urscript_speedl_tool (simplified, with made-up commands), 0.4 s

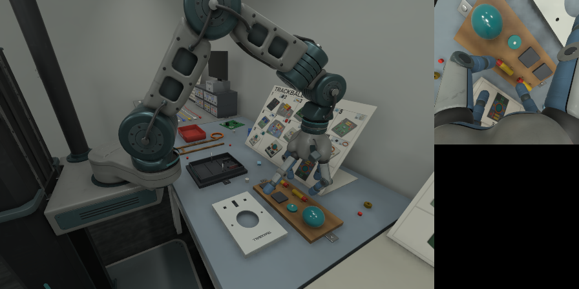R 233 349 452, -1 100 0, -44 -1 90, 59, tips 0 -39 158, 124 0 138, 0 39 158, -66 0 158. Base. Camera 1224, -1 45 90, 100 2 0

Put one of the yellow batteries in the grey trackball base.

speedl(in_tool([-0.013, 0.004, 0.050, 0.00, 0.00, 0.00]), a=5)
rq_move(161)
set_thumb([0.000, 0.000, 0.000])
set_index([0.000, 0.000, 0.000])
set_middle([0.000, 0.000, 0.000])
set_ring([0.000, 0.000, 0.000])
set_base([0.000, 0.000, 0.000])
